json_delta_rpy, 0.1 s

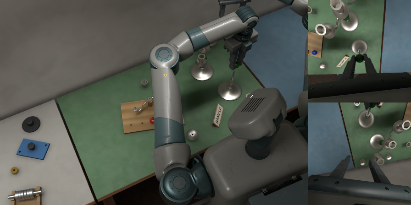R 701 -297 246, 0 0 -100, 28 96 0, 67. L 514 -228 195, 0 0 -100, 18 -98 0, 29. Base. Camera -280 407 1388, 53 -17 -83, -38 -92 -5

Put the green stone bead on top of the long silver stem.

{"left": {"position": {"x": 0.3, "y": 0.1, "z": -3.4}, "grip": 0.00}}
